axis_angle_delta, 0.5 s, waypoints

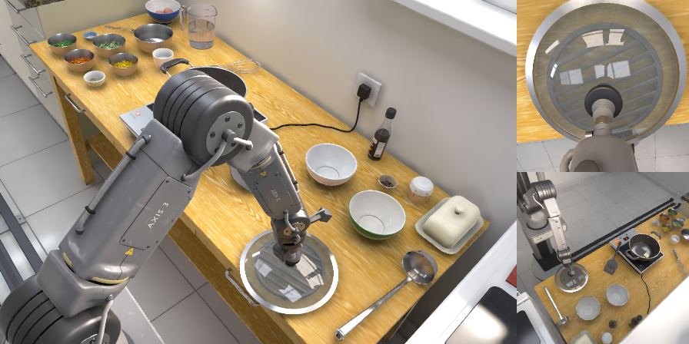R 534 0 59, 23 0 -97, 8 -100 2, 0. Base. Camera 65 -330 896, 50 50 -71, 76 -64 8

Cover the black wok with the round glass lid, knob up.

position: 1.8 3.0 11.9; rotation: -0.02 -0.23 0.97 2.2
